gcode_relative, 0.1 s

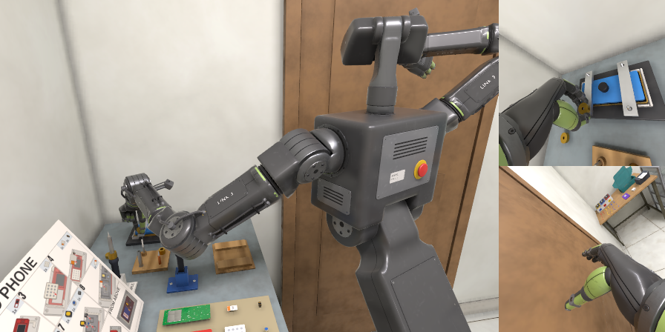R 215 -382 586, 82 -55 -14, -57 -80 -20, 96, tips 15 -12 123, 21 106 124, 4 106 125, -13 107 122, -28 104 102. L 530 518 59, -1 2 -100, -99 -10 1, 18, tips 15 -30 124, 24 -63 125, 6 -63 125, -10 -41 58, -21 -40 52. Base. Camera -447 625 578, 83 -46 -32, -49 -87 -2

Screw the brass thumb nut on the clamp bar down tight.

T2 G91 G1 X-0.1 Y0.3 Z-0.3 A-0.1 B0.1 C-9.8 S3.4
T2 M100 (index) 0.2 -1.0 0.0
